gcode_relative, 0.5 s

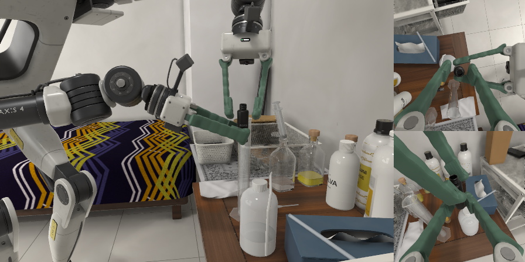R 686 225 259, 73 56 -39, 60 -80 0, 21. L 689 227 305, 17 -36 -92, -90 -43 0, 36. Camera 966 -250 412, -62 74 -26, 77 64 -2

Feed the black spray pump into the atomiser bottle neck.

T1 G91 G1 X0.0 Y0.0 Z0.0 A0.0 B0.0 C0.0 S0.0
T2 G91 G1 X0.2 Y-0.1 Z5.8
